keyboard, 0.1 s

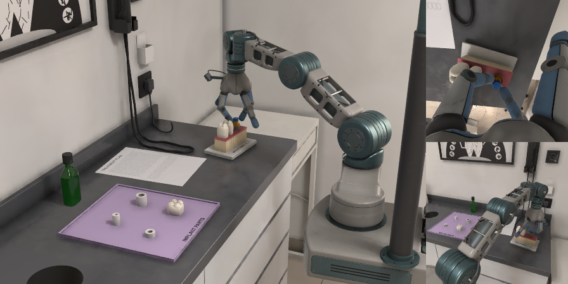R 69 733 1933, 0 100 0, 88 0 48, 23, tips 0 -21 157, 124 0 138, 0 21 158, -124 0 138. Camera 837, 0 39 92, 100 1 0

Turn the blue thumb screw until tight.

> x9
